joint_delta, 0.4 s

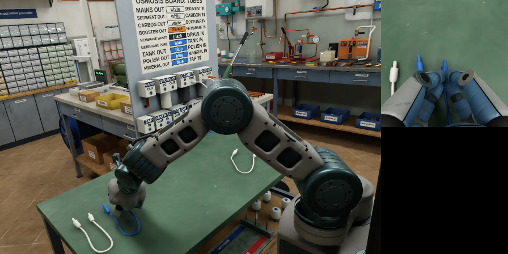R joints -90 52 40 92 34 15 169, 587 352 35, 65 -17 -74, -68 -55 -48, 4, tips 0 -9 161, 11 0 161, 0 14 158, -16 0 157. Torso joints 579. Base. Camera -109 712 538, 67 -66 -34, -72 -69 -8

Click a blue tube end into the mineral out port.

R487511457526504515491496t500515491i478500487m500482492r517500493 B500500500
